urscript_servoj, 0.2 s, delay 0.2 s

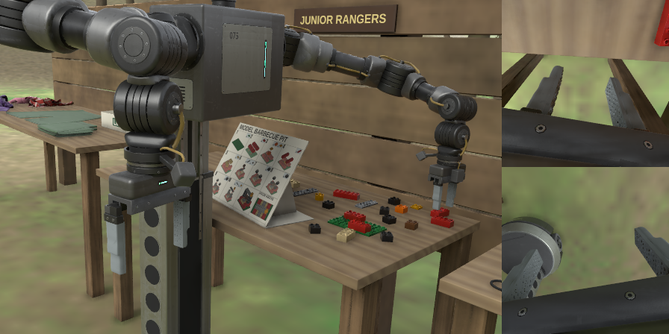R joints 117 78 -126 97 -79 4 108, 397 -595 252, 0 0 -100, 0 -100 0, 110. L joints 73 45 -91 70 -74 -7 93, 556 425 111, 0 0 -100, 37 93 0, 52. Torso joints 805. Base. Camera 896 -1068 541, -56 80 -23, 82 58 3
servoj([2.0389, 1.3693, -2.2074, 1.6978, -1.3857, 0.0690, 1.8803]) # right
rq_move(0) # right
servoj([1.2704, 0.7825, -1.5829, 1.2214, -1.2853, -0.1219, 1.6162]) # left
rq_move(135) # left
set_torso([0.805])
set_base([0.000, 0.000, 0.0000])

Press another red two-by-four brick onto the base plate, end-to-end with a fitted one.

servoj([2.0383, 1.3691, -2.2076, 1.6964, -1.3850, 0.0694, 1.8791]) # right
servoj([1.2315, 0.8558, -1.5802, 1.0663, -1.2301, -0.0647, 1.5094]) # left
set_base([0.000, 0.000, 0.0002])
